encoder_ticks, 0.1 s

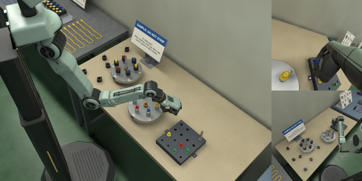R joints 29 16 101 4 -78 -6, 616 -259 993, 2 -1 -100, 92 -38 2, 1, tips 23 41 128, 25 68 131, 8 53 76, -13 51 68. Torso joints 768. Base. Camera 41 -1093 2328, 25 60 -75, 92 -39 0
2376,2227,3195,2090,1156,1982,1,23,41,128,25,68,131,8,53,76,-13,51,68,768,0,0,2048

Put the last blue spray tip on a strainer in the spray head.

2311,2199,3258,2052,1119,2042,0,23,47,126,26,63,128,8,54,76,-13,50,68,768,0,0,2048
